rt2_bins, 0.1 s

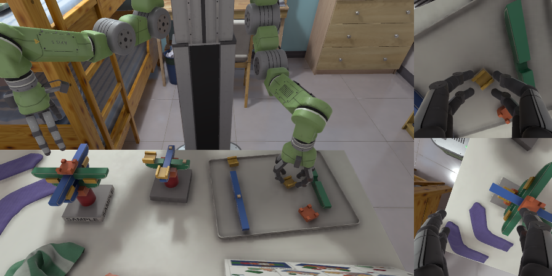R 448 -455 226, 0 0 -100, 92 39 0, 126, tips 18 -74 147, 18 74 147, -18 74 147, -18 -74 147. L 524 235 43, 0 0 -100, 41 91 0, 32, tips 19 24 147, 18 -24 147, -18 -24 147, -18 24 146. Base. Camera 1000 -44 688, -73 3 -69, 6 100 -3

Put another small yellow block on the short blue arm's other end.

0 128 128 128 128 128 128 0 128 128 128 128 128 128 128 128 128 128 128 128 128 128 124 128 128 128 190 128 128 128 128 128 128 128 128 128 128 128 128 128 128 128
